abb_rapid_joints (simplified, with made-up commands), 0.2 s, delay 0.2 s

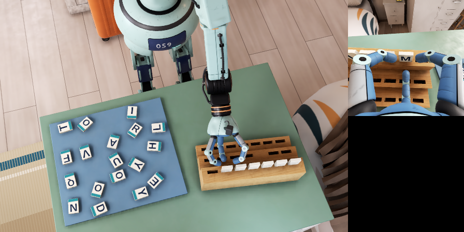R joints -10 41 118 23 -45 110, 627 47 116, 86 -12 -50, -35 -84 -41, 43, tips 0 -30 133, 26 15 132, -25 15 133. Torso joints 316. Base. Camera 939 -200 1291, -39 10 -91, 26 97 0
MoveAbsJ [-10.3,40.6,118.3,23.3,-44.9,109.6], v10, fine, tool0;
g_MoveTo 43.3;
Set_thumb [0.0,-29.8,132.6];
Set_index [25.9,14.8,132.4];
Set_middle [-25.5,14.7,132.6];
Set_torso [316.1];
Set_base [0.0,0.0,0.0];

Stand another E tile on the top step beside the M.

MoveAbsJ [-6.6,32.7,119.0,22.5,-28.7,114.7], v200, fine, tool0;
g_MoveTo 46.5;
Set_thumb [0.0,-31.7,132.6];
Set_index [26.9,15.8,132.4];
Set_middle [-26.6,15.2,132.7];
Set_base [-0.1,0.1,0.0];
